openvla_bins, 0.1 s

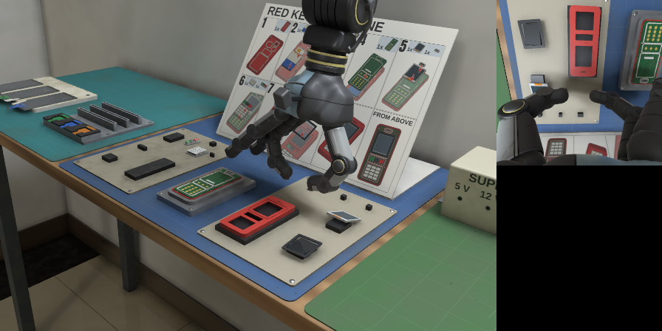R 80 26 807, -18 94 30, -71 -33 62, 34, tips 0 -30 157, 30 125 157, 0 28 160, -30 125 157. Camera 398, 3 -91 -41

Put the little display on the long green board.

141 135 120 123 128 132 59 128 128 128 128 128 128 128 128 128 128 128 128
